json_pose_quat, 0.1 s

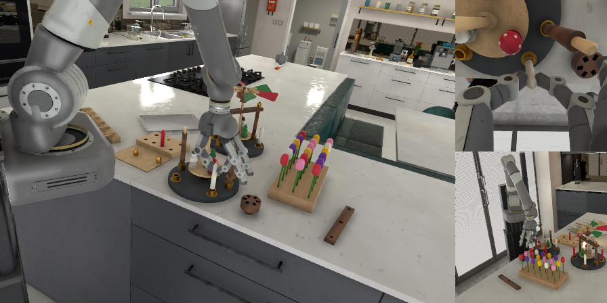R 473 -13 114, 4 -5 -100, 55 -83 6, 7, tips 0 -16 174, 30 99 175, 0 14 177, -30 100 175. Base. Camera -23 -698 569, 56 71 -43, 82 -56 14
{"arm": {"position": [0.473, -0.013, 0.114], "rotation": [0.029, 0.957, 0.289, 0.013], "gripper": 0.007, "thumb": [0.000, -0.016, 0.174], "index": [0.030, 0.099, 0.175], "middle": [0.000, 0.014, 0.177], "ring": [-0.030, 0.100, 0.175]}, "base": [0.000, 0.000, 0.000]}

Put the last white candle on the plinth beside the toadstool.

{"arm": {"position": [0.473, -0.013, 0.108], "rotation": [0.030, 0.957, 0.289, 0.015], "gripper": 0.000, "thumb": [0.000, 0.009, 0.161], "middle": [0.000, -0.025, 0.153], "ring": [-0.030, 0.099, 0.175]}}
